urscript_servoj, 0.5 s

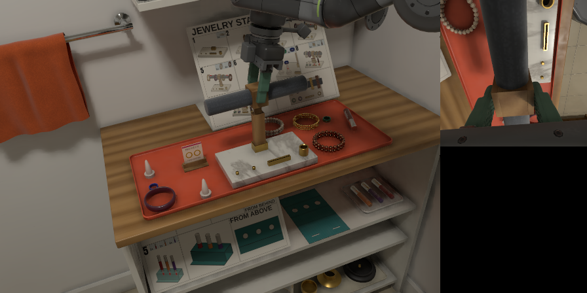R joints -47 31 58 12 87 -71, 456 393 181, -10 19 -98, -89 -46 0, 44. Torso joints 253. Base. Camera -316 321 569, 81 18 -56, 15 -98 -11
servoj([-0.8149, 0.5424, 1.0103, 0.2014, 1.5176, -1.2372])
rq_move(154)
set_torso([0.253])
set_base([0.000, 0.000, 0.0000])

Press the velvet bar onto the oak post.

servoj([-0.8162, 0.5449, 1.0232, 0.2016, 1.5019, -1.2387])
rq_move(176)
